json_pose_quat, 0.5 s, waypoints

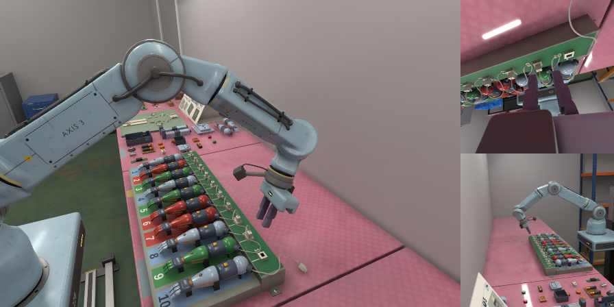R 607 -56 79, -42 -2 -91, -8 -100 6, 23. Base. Camera 352 -501 492, 34 84 -44, 92 -39 -3
{"arm": {"position": [0.607, -0.056, 0.079], "rotation": [0.022, 0.975, -0.044, -0.216], "gripper": 0.023}, "base": [0.000, 0.000, 0.000]}

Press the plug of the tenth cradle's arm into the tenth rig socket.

{"arm": {"position": [0.639, -0.093, 0.110], "rotation": [0.107, 0.960, -0.253, -0.051]}}
